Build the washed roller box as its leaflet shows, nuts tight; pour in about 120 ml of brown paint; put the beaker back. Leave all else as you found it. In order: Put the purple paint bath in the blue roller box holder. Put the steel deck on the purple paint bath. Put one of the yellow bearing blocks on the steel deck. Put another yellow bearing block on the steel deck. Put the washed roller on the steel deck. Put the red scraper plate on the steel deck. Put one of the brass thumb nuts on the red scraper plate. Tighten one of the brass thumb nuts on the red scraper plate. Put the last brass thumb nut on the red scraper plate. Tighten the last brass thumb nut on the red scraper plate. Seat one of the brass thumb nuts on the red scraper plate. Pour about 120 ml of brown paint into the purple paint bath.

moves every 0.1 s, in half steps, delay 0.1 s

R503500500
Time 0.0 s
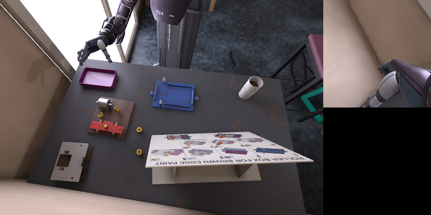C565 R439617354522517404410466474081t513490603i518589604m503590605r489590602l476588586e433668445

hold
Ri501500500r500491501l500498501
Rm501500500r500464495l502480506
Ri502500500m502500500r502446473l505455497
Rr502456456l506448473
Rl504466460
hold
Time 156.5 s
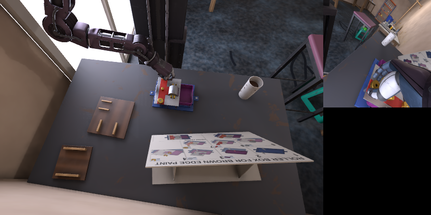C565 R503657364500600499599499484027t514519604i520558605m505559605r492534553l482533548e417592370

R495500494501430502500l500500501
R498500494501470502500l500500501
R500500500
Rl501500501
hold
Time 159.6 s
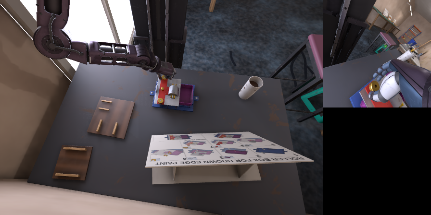C565 R503658365500600500597500525032t509515605i519560606m505559605r492534555l483533550e424584344

R528500509t503505500
R527500502t502508500
R525498490t500510499
R521498481t497511499
R514500473t494510499
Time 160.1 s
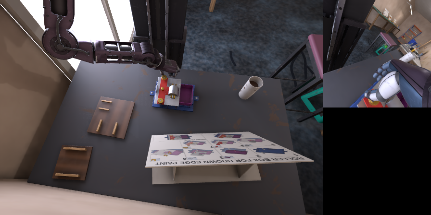C565 R508658367500600500597500525033t519514605i519560606m505559605r492534555l483533550e427587346

R506500469
R496500467t490505499
R485502471t488498500
R475504484t489493501
R471504495t491489502
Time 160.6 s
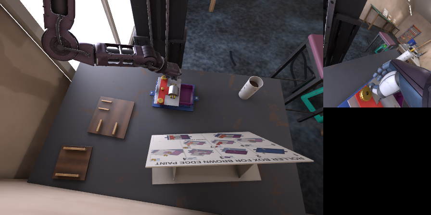C565 R509657362500600500597500524015t515531602i519560606m505559605r492534555l483533550e428584342

R472504507t495486502
R478502515t500486502
R490500523t504489501
R502500524t506494501
R512500521t506498501
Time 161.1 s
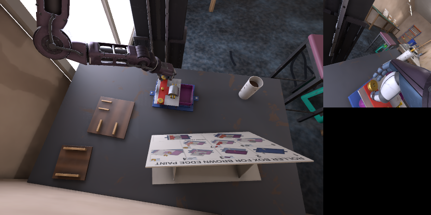C565 R503657364500600500597500525031t506516604i519560606m505559605r492534555l483533550e424584344

R521500517t505501501
R526500507t504503500
R526500500t503507500
R525500490t501511499
R523500481t499514499
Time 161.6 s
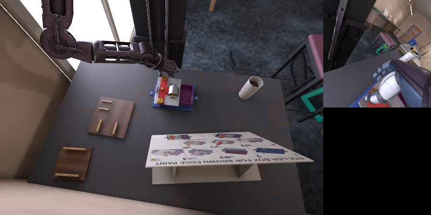C565 R507658367500600500597500525039t515508605i519560606m505559605r492534555l483533550e426586346

R516500475t495516498
R508500468t493515498
R498500468t490511499
R491500469t486508499
R480500475t484500501
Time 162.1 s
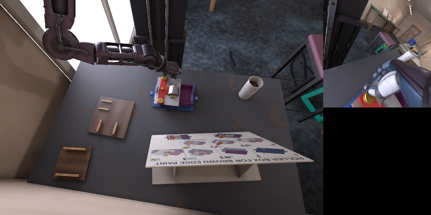C565 R509657364500600500597500524021t526526603i519560606m505559605r492534555l483533550e428586344

R471502490t484493501
R471502503t488488502
R476502514t493484503
R486504521t499483503
R497502525t503486503
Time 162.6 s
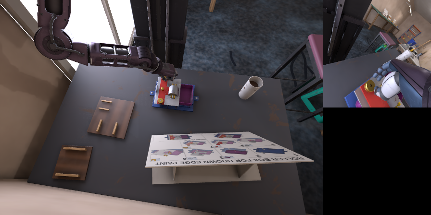C565 R504657362500600500597500525019t502528602i519560606m505559605r492534555l483533550e424584343

R510502525t507491502
R521500519t509497501
R526500510t510502501
R525500503t510507501
R520500499t507513500
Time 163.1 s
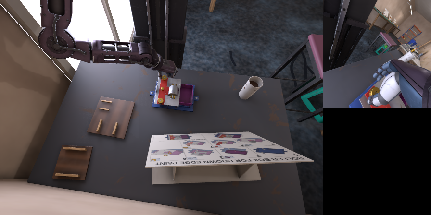C565 R506658367500600500597500525041t508506605i519560606m505559605r492534555l483533550e425586347

Rt504516499
Rt500518499
Rt497516498
Rt495512498
Rt494508498
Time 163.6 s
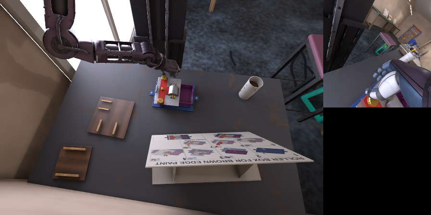C565 R508658368500600500597500525027t519520604i519560606m505559605r492534555l483533550e427587347

R504500492t494503499
R509500485t494499500
R511500478t495496501
R506502475t495494502
R496502475t496492502
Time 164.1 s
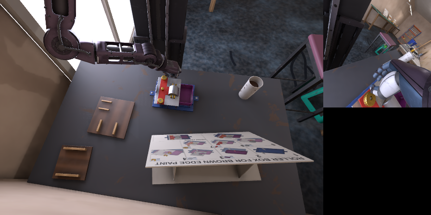C565 R509657365500600500597500525018t514528602i519560606m505559605r492534555l483533550e428586345

R487502480t497490502
R479502486t499489502
R475502497t500488502
R475502507t502490501
R480500513t504494500
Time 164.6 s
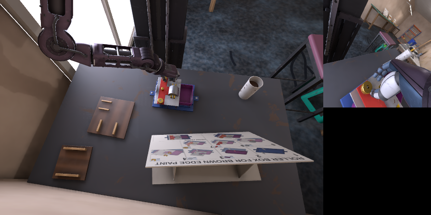C565 R506657361500600500597500525027t508519605i519560606m505559605r492534555l483533550e426584342

R489500519t504497500
R498500522t503502500
R508500522t501505500
R517500517
R524500511t500505500
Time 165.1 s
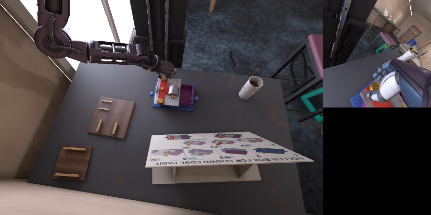C565 R503658366500600500597500525032t513515605i519560606m505559605r492534555l483533550e423585346

R528500506t500507499
R529500497t499510499
R527500486t497512498
R520498477t494513498
R511498468t491511498e511486473
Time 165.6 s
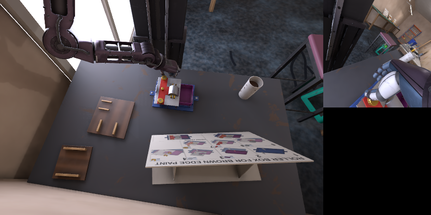C565 R508658367500600500597500524032t520515605i519560606m505559605r492534555l483533550e427587347

R501500466
R490500472t488500500
R479502483t494495501
R473500496t497493501
R477500506t500493501
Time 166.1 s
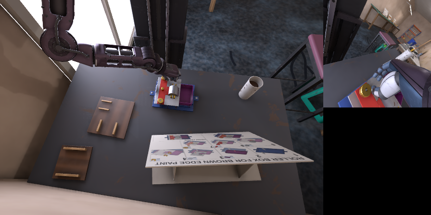C565 R508657361500600500597500525020t509527603i519560606m505559605r492534555l483533550e427584342

R481500515t503493501
R489502522t505494501
R496500524t506496501
R509500524t506499501
R519500521t505502500
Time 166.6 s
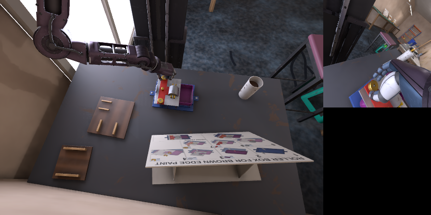C565 R503658364500600500597500525031t509516604i519560606m505559605r492534555l483533550e423584345

R526500513t504503500
R527500504t502506500
R526500494t500508499
R524498486t498509499
R517498476t495509499
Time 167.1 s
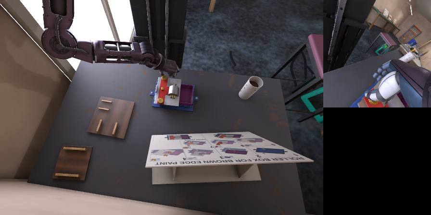C565 R507658367500600500597500525033t519513605i519560606m505559605r492534555l483533550e427587346

R509500470t492508499
R501500469t489506499
R489500470t486500500
R478502479t489495501
R473502489t492491501
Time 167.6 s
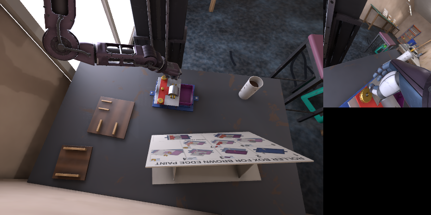C565 R509657363500600500597500524017t515530602i519560606m505559605r492534555l483533550e428585343

R473502501t496488502
R476502512t500488502
R486502521t502491502
R496500524t504495501
R508500522t505498500
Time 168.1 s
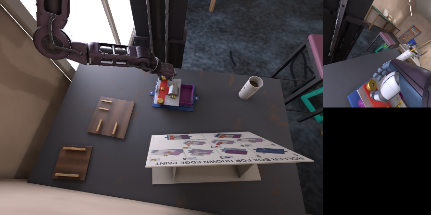C565 R503658363500600500597500525030t507517604i519560606m505559605r492534555l483533550e424584344

R518500519t505500500
R526500513t504502500
R527500504t503505500
R526498494t502509499
R526498487t499512499
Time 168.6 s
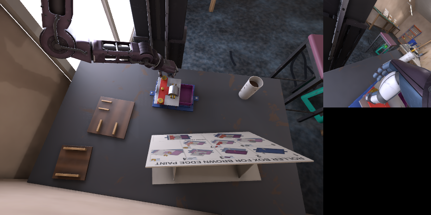C565 R506658367500600500597500525038t514509605i519560606m505559605r492534555l483533550e426587347

R519500479t496514499
R512500470t493514499
R501500466t491511499
R492500468t487508499
R481502477t487500500
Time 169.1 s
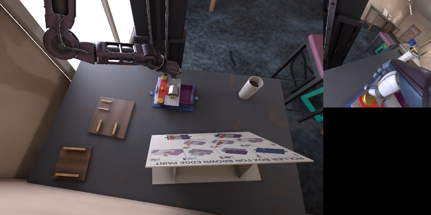C565 R509657365500600500597500524021t524526603i519560606m505559605r492534555l483533550e428586344

R473502489t487494500
R472502500t490489502
R473502511t493486503
R481504515t499485503
Rt503485503
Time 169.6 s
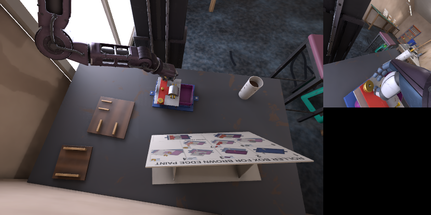C565 R505657362500600500597500525018t504529602i519560606m505559605r492534555l483533550e424584344

Rt507488502
Rt508495501
Rt506502500
R502500499t504505500i500499500
R496502498t503510499i500496499m500497499
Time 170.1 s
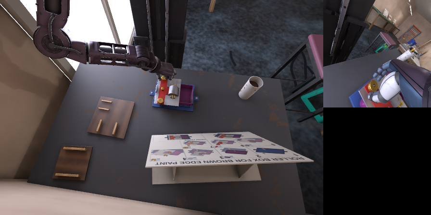C565 R503658364500600500597500525033t509513605i519560606m505559605r492534555l483533550e423584345

R492504496500498500500t502517497i500492498m500493498r500500498l500500498
R493504498t501502500i500501500m501500500r499500500l500500501
R500502500500500500500r500500501l500500501
R501502502i500504501m500504501r500500501
hold
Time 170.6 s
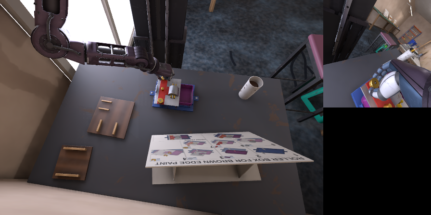C565 R502658363500600500597500525024t513521604i520558605m505557605r492534555l482533550e422583344

hold
Rt500505500i500494500m500495500
R503500500m500495500
Rt500505500i500494500m500495500
Rt500501500i500498500m500499500
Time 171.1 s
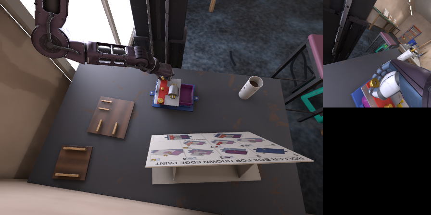C565 R502658363500600500597500525020t513522605i520555606m505556605r492534555l482533550e422584345

Rt501513496i499494498m500495498r500500499l500500499
Rt502524491i498489496m500490495r500500497l500500498
R503500500500504500500t503531486i498485494m499486493
R503500500500516500500t503529487l501500498
R503498500500530500500t503529487i498484494r500500498l501500498
R504498499500538500500r500500498
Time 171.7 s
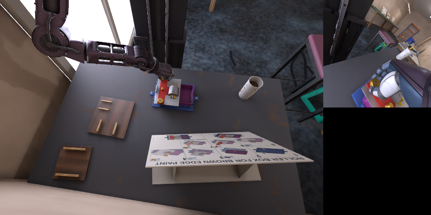C565 R502658363500600500598500519016t512525604i520553605m504554604r492534553l482533548e421585347

R504498499500542500500r500500498l500500498
R504500499500542500500
R504500499500542500500t506529487r500500498l500500498
R503498497500542500500
R503498497500542500500e498516568
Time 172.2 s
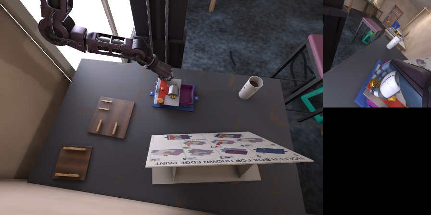C565 R502658364500600501599500484016t510525604i520552605m504554604r492533550l482533545e417591365

R503500497498542501500t507530487r500501498l500501499
R503500497497542500500
R503498497497540500500
R503498497500542500500
R503500497500542500500t509530486r499501499l500501499
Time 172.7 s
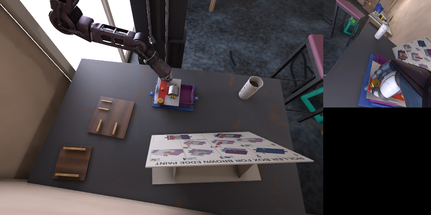C565 R502658364500600500588500452016t509525604i520552605m504554604r492534548l482534544e418594382

R503500497500538500500
R502500496498526501500
hold
hold
Rt511530486r500501500
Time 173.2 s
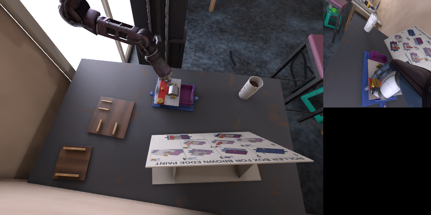C565 R502658364500600500575500434016t509525604i520552605m504554604r491535547l482535543e421596393

hold
Rt506516495i498493498m501493498
R500498497500498500500t499500500i500499500m500499500r500499500
R502498496500476500500t499498500i500502500m500502500
R503500497500436500500t500496500i500504500m499504500e470488399
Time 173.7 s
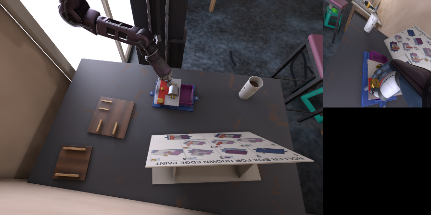C565 R502658364500600500576500435018t509523604i521553605m504555605r491535547l482535543e421596393

R503500497500404500500t500497500i500505500m499505500
R500500497503388500500i500504500m500502500
R497502497503408500500m500499500
R496502498503450500500t500500499
hold
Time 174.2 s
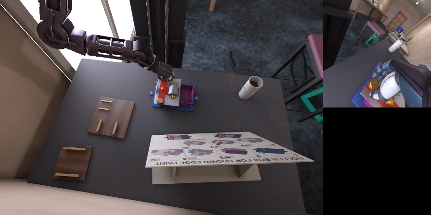C565 R502658363500600499600500501026t509519604i521558605m504558605r492535547l482535543e418590360

Rt502499500m501501500r500500503l500499501
Rt503500500i500501500r500499503l500498504
Rt503500501r500499506l500499503
Rt502510500i499495500m501496500r500499506l501499506
Rt501505500i499495500r500500505
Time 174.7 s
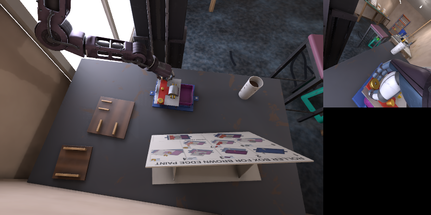C565 R502658363500600500600499504027t511519604i521559605m505558605r492534552l482533546e418588357

Rt501505500i500495500
Rt501499500i500495500m500496500l500500501
Rt501507498i500497499m500498499
Rt502519494i498492497m500493497r500500498l500500498
Rt504530488i498488495m499489494
Rt504531487i498486495m499487494r500500497
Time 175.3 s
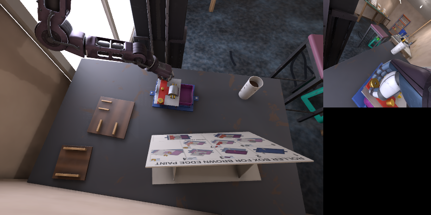C565 R502658363500600500600500504018t512523604i520553605m505554605r492534555l482533549e418588357

R503500500500508500500l501500498
R503498500500522500500i497485495r500500498
R503498500498536501500r500500498l501501498e491518559
R503500500498540501500r500500498l500500498
R504500499500542500500
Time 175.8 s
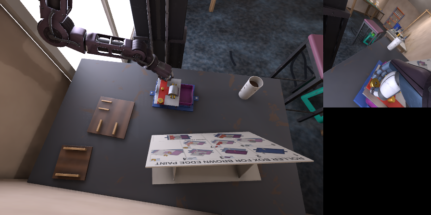C565 R502658364500600500599500487016t510524604i520553605m505554605r492534551l483533546e417590363

R503500497500542500500m500486494r500500498l500500498
R502500496500542500500
R502500496498540501500t512529488i498488495r500501498
R502500496498542501500
R502500496498542501500t514529487i498488495m498485493l500501499
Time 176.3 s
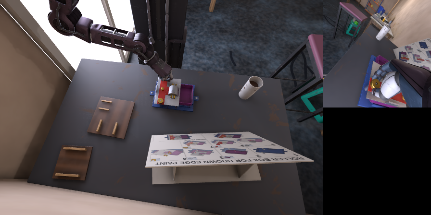C565 R502658364500600500589500455015t505525603i520551605m506554605r492534549l482533544e417594380

R500500497500542500500
R500500497500542500500t515529487r500501499
R500500497500542500500
R502498499500542500500t516529487i496486494l500501499
R504498502500534500500
